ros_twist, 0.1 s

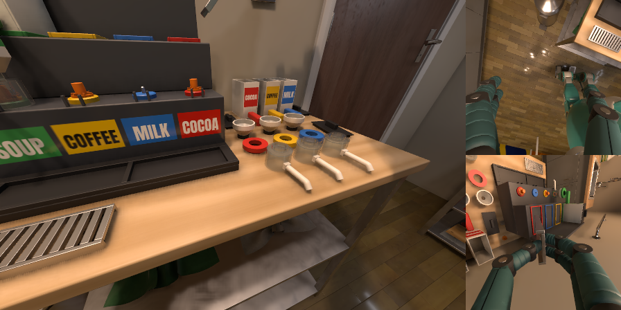R 530 -384 382, 25 73 -64, 19 61 77, 0, tips 0 -9 145, 12 7 145, -12 7 145. L 266 339 282, 0 0 -100, 0 -100 0, 126, tips 0 75 145, 12 -74 147, -12 -74 147. Base. Head -38 31. Camera 168 -55 178, 67 -52 -52, -61 -79 0

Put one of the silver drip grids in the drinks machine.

right_twist: {linear: {x: -0.002, y: 0.042, z: -0.024}, angular: {x: 0.42, y: -0.10, z: 0.03}}
right_gripper: {position: 0.000}
right_thumb: {thumb_x: 0.000, thumb_y: 0.000, thumb_z: 0.000}
right_index: {index_x: 0.000, index_y: 0.000, index_z: 0.000}
right_middle: {middle_x: 0.000, middle_y: 0.000, middle_z: 0.000}
left_twist: {linear: {x: 0.000, y: 0.000, z: 0.000}, angular: {x: 0.00, y: 0.00, z: 0.00}}
left_gripper: {position: 0.126}
left_thumb: {thumb_x: 0.000, thumb_y: 0.000, thumb_z: 0.000}
left_index: {index_x: 0.000, index_y: 0.000, index_z: 0.000}
left_middle: {middle_x: 0.000, middle_y: 0.000, middle_z: 0.000}
cmd_vel: {linear: {x: 0.000, y: 0.000}, angular: {z: 0.00}}
head: {pan: 0.00, tilt: 0.00}
